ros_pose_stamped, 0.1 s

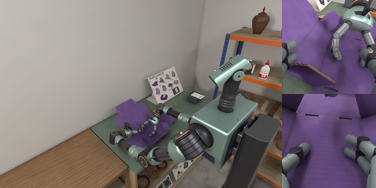R 584 26 22, -3 78 -63, 99 13 11, 58, tips 0 -41 145, 12 34 147, -12 33 146. L 638 92 82, 18 -94 -29, -97 -22 10, 107, tips 0 62 146, 12 -60 147, -12 -63 146. Base. Camera -194 714 1008, 66 -55 -51, -66 -75 -4
right_pose: {position: {x: 0.5840, y: 0.0263, z: 0.0216}, orientation: {x: -0.578, y: -0.694, z: -0.320, w: 0.287}}
right_gripper: {position: 0.0575}
right_thumb: {thumb_x: 0.0000, thumb_y: -0.0409, thumb_z: 0.1448}
right_index: {index_x: 0.0115, index_y: 0.0340, index_z: 0.1466}
right_middle: {middle_x: -0.0115, middle_y: 0.0335, middle_z: 0.1459}
left_pose: {position: {x: 0.6375, y: 0.0920, z: 0.0823}, orientation: {x: 0.646, y: -0.477, z: 0.439, w: 0.403}}
left_gripper: {position: 0.1065}
left_thumb: {thumb_x: 0.0000, thumb_y: 0.0620, thumb_z: 0.1458}
left_index: {index_x: 0.0115, index_y: -0.0603, index_z: 0.1469}
left_middle: {middle_x: -0.0115, middle_y: -0.0629, middle_z: 0.1456}
base: {forward: 0.0000, left: 0.0000, turn_left: 0.000}

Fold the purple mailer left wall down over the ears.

right_pose: {position: {x: 0.5836, y: 0.0233, z: 0.0092}, orientation: {x: -0.579, y: -0.697, z: -0.317, w: 0.281}}
right_gripper: {position: 0.0549}
right_thumb: {thumb_x: 0.0000, thumb_y: -0.0383, thumb_z: 0.1453}
right_index: {index_x: 0.0115, index_y: 0.0344, index_z: 0.1466}
right_middle: {middle_x: -0.0115, middle_y: 0.0352, middle_z: 0.1467}
left_pose: {position: {x: 0.6259, y: 0.0930, z: 0.0864}, orientation: {x: 0.632, y: -0.471, z: 0.447, w: 0.424}}
left_gripper: {position: 0.0913}
left_thumb: {thumb_x: 0.0000, thumb_y: 0.0619, thumb_z: 0.1458}
left_index: {index_x: 0.0115, index_y: -0.0606, index_z: 0.1469}
left_middle: {middle_x: -0.0115, middle_y: -0.0525, middle_z: 0.1480}
base: {forward: -0.0001, left: -0.0001, turn_left: 0.000}
